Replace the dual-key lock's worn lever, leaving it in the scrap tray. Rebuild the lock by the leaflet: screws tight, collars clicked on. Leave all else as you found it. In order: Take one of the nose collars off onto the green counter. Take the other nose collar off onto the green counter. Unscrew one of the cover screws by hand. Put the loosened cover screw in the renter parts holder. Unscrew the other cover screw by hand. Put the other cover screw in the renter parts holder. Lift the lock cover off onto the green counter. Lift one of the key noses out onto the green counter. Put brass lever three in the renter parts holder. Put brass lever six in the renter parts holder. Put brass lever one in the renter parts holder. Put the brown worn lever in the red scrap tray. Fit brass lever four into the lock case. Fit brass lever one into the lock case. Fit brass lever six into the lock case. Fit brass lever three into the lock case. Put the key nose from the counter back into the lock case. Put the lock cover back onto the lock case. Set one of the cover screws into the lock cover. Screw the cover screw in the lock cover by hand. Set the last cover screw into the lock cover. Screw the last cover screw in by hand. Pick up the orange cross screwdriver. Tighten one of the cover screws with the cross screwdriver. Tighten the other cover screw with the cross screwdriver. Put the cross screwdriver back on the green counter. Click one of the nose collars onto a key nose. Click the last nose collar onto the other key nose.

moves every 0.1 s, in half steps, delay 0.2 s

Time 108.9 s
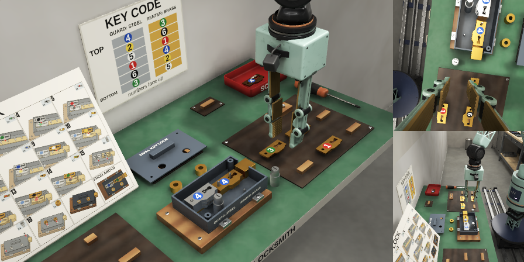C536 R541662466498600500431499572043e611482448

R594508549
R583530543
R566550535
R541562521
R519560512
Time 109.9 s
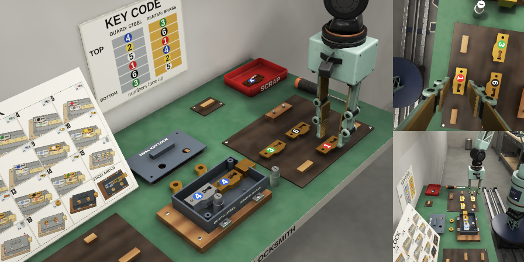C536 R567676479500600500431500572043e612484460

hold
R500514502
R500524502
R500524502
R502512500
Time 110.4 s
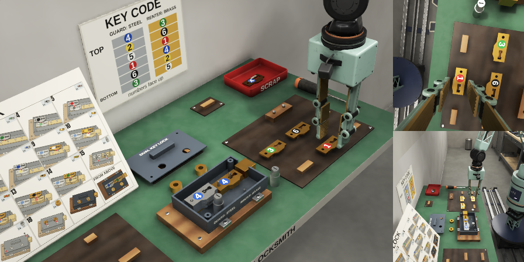C536 R567679479500600500431500572043e610486461

hold
hold
R500500500500500500472
hold
hold
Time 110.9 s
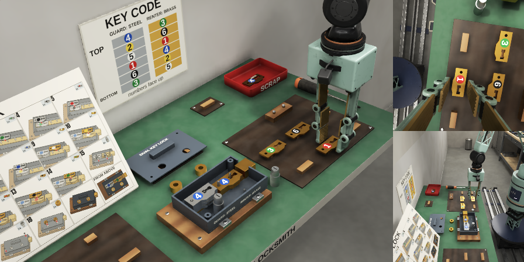C536 R567680479500600500431500572043e609487462

hold
hold
hold
R500498500
R500492500
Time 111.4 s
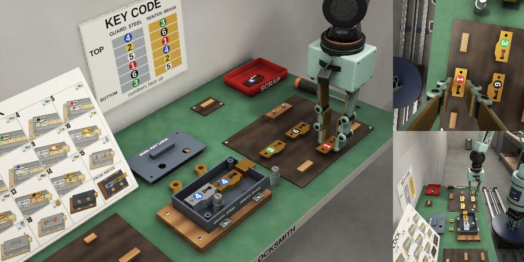C536 R567681479500600500431500572030e609487462

R500480500
R496456498
R487436493
R468428484
R446438472
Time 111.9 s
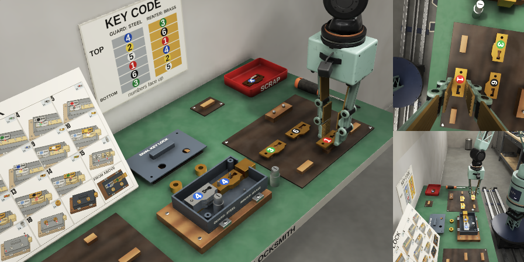C536 R566672479500600500431499572030e615482458

R423460461
R408482452
R401498449
R401502447
R401502447
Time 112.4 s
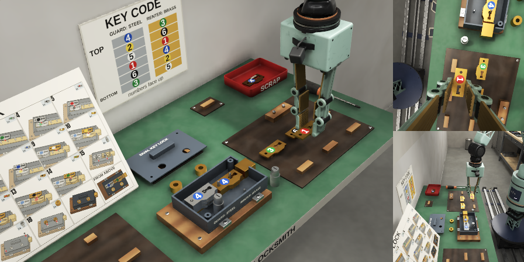C536 R546663468502600501431501572030e611482449

R401502447
R399502447
R399504449
R401506449
R406510453
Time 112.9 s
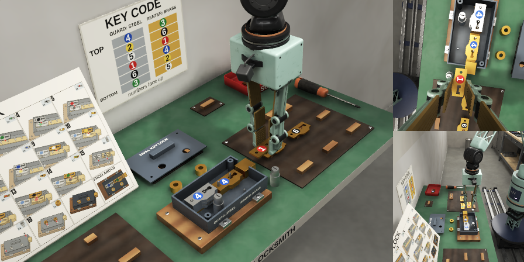C536 R520663455502600501431501573030e597491441

R427522462
R453530475
R479526488
R496514496
hold
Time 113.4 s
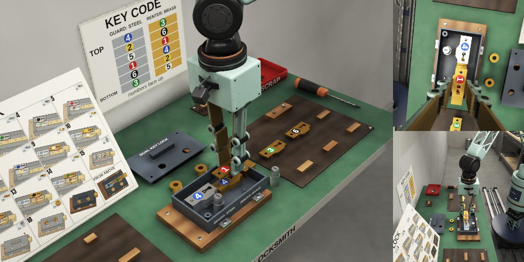C536 R504668446501600501431500572030e587500436

hold
R500500500
hold
R500502500
R500512500
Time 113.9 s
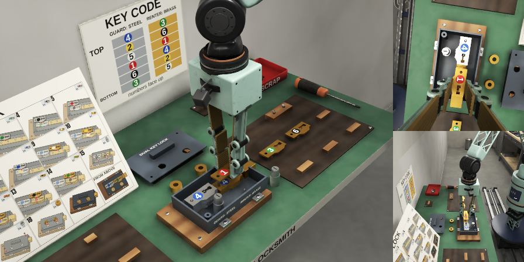C536 R504668446500600500431500572030e587500437

R500522500
R500528500
R500524500
R498516500
hold
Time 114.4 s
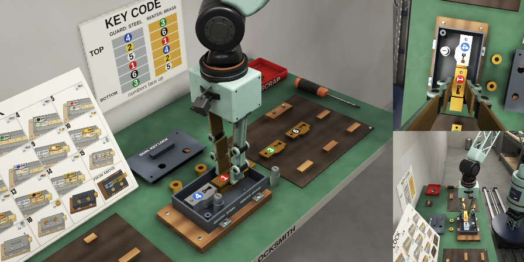C536 R504673446500600500431500573030e584503437

R500502500
hold
R500502500500500500510
R500502500500500500505
hold
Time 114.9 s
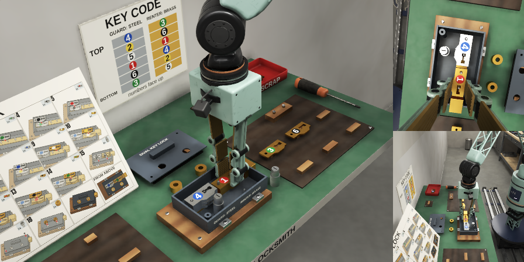C536 R504674447500600500431500572030e584503437

hold
hold
hold
R500496500
R500478500
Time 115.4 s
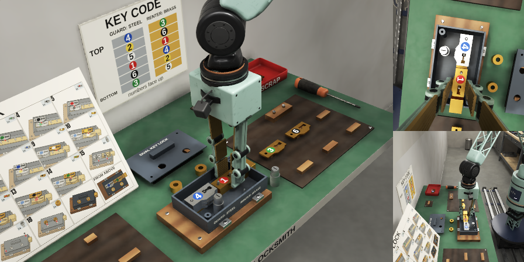C536 R504674446500600500431500572036e584503437

R502458502
R512448513
R523452526500500500512
R546464547
R564478565
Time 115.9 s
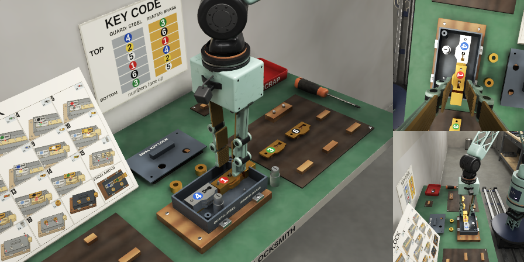C536 R506666448500600500431499572036e588499437

R573492576
R573498576
R575500576
R573500578
R575500576
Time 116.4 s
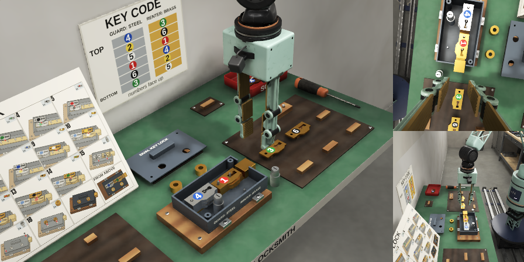C536 R525662468499600500431499572048e602489449

R573502576
R575504576
R571512574
R562530565
R548548551
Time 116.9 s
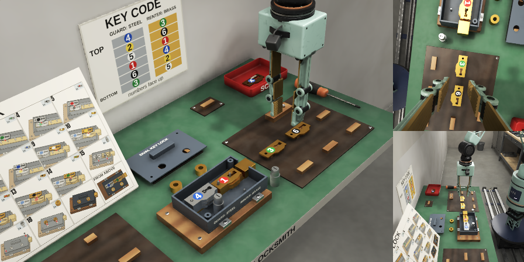C536 R544663488499600499431500572048e611485461

R530562533
R516560514
R504540504
R500518500
hold
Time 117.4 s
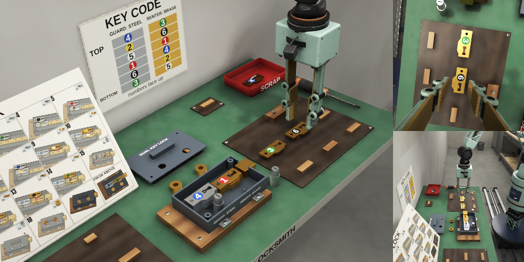C536 R552676495500600499431500572048e607490469

hold
hold
R500500500
R500504500
R500514502
R500522502500498500500
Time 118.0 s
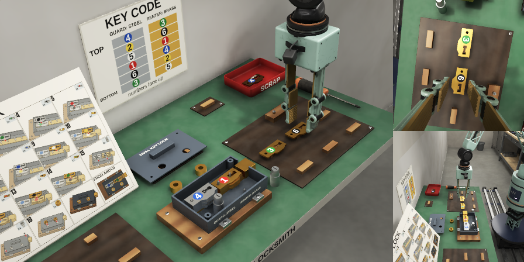C536 R551676495500600500431500572048e606491469

R500522500
R502512500
hold
R500500500
R500500500500500500473
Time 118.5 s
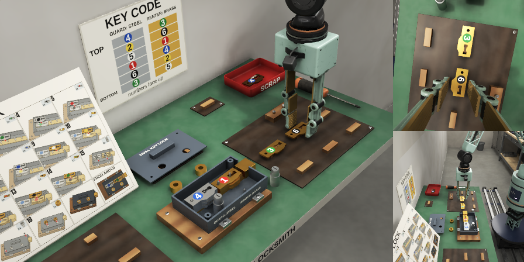C536 R552680495500600500430500572048e604493470

hold
R500500500
hold
hold
hold
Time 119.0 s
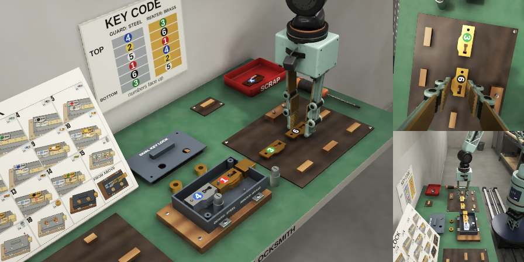C536 R552680495500600500430500572035e604493470

hold
R500492500
R500482500
R498458496
R491438491
R477428476
